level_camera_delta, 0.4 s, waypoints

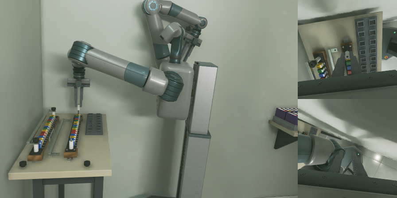R 239 129 1645, -32 94 8, 86 26 43, 30. L -393 442 1424, 0 100 -1, 98 0 20, 16. Base. Camera 545, 2 25 97, 100 -9 0

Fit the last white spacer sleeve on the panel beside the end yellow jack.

R500500500 L500509501500500500484 B500500500
